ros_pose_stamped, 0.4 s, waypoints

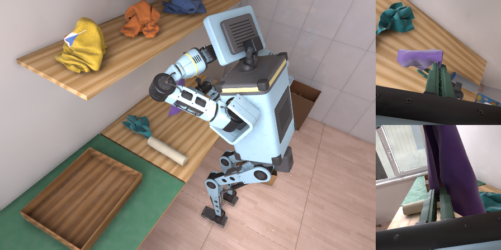R 415 38 183, 14 99 9, 99 -14 0, 8. L 411 61 385, 58 -14 -80, 23 -92 33, 2. Base. Camera -139 1115 1149, 31 -65 -69, -85 -51 10
right_pose: {position: {x: 0.4151, y: 0.0380, z: 0.1826}, orientation: {x: -0.509, y: -0.445, z: -0.557, w: 0.482}}
right_gripper: {position: 0.0077}
left_pose: {position: {x: 0.4111, y: 0.0606, z: 0.3845}, orientation: {x: 0.935, y: 0.163, z: 0.289, w: 0.123}}
left_gripper: {position: 0.0018}
base: {forward: 0.0000, left: 0.0000, turn_left: 0.000}

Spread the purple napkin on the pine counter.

right_pose: {position: {x: 0.4165, y: 0.0379, z: 0.1825}, orientation: {x: -0.509, y: -0.445, z: -0.557, w: 0.482}}
right_gripper: {position: 0.0047}
left_pose: {position: {x: 0.4111, y: 0.0606, z: 0.3846}, orientation: {x: 0.935, y: 0.162, z: 0.289, w: 0.123}}
left_gripper: {position: 0.0010}
base: {forward: -0.0002, left: -0.0001, turn_left: 0.000}
